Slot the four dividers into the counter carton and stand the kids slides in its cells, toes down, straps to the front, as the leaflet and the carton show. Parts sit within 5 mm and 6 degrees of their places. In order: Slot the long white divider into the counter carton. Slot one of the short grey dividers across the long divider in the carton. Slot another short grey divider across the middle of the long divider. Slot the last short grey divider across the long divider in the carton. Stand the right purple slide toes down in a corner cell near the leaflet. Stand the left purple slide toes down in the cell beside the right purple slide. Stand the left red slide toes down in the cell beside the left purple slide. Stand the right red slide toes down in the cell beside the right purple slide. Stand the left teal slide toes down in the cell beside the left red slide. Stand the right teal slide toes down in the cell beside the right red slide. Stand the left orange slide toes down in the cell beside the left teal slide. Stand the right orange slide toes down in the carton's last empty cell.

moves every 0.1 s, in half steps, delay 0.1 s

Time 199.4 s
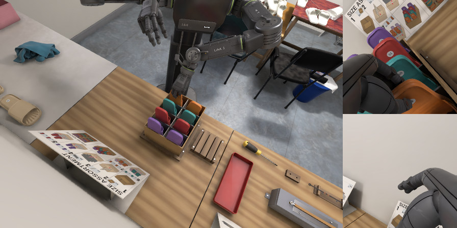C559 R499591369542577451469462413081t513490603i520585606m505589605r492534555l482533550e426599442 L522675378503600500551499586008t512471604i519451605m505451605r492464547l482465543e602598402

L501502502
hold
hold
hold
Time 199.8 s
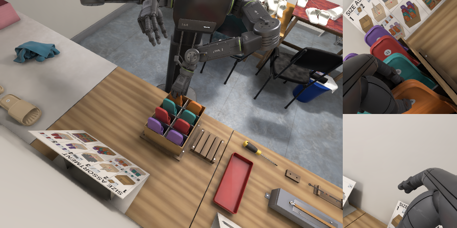C559 R499591369542577451469462413081t513490603i520585606m505589605r492534555l482533550e426599442 L522676378504600499551499586008t511471604i519451605m505450605r492464547l482465543e601599402

hold
L503500503497494497500
L503500503493490496500
L501502502491490494500
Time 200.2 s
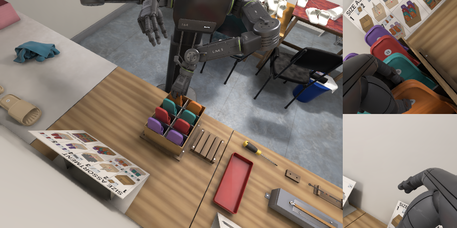C559 R499591369542577451469462413081t513490603i520585606m505589605r492534555l482533550e426599442 L522676378505600498549499587008t511471604i519451605m505450605r492464547l482465543e601599402

L501504504494494492500
L501504502496496493500
L501504502
L501506502
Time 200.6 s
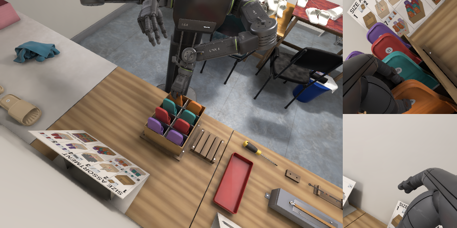C559 R499591369542577451469462413081t513490603i520585606m505589605r492534555l482533550e426599442 L522677378508600495546500589008t511471604i519451605m505450605r492464547l482465543e598599401

L501506502
L501506502498500500500
Le500516498
Lt503487496m500507497
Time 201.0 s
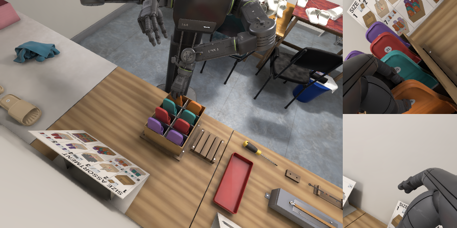C559 R499591369542577451469462413081t513490603i520585606m505589605r492534555l482533550e426599442 L522677378509599495546501589008t511471604i519451605m505450605r492464547l482465543e598600401

hold
hold
hold
L501498502
hold
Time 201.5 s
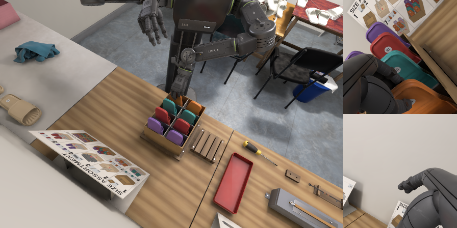C559 R499591369542577451469462413081t513490603i520585606m505589605r492534555l482533550e426599442 L522677378509599494546501589008t512471604i519451605m505451605r492464547l482465543e598601401

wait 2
Lt502489497i500506498m499505498
Lt501495499i500503499m500502499
Lt500501500i500499500m500499500
hold
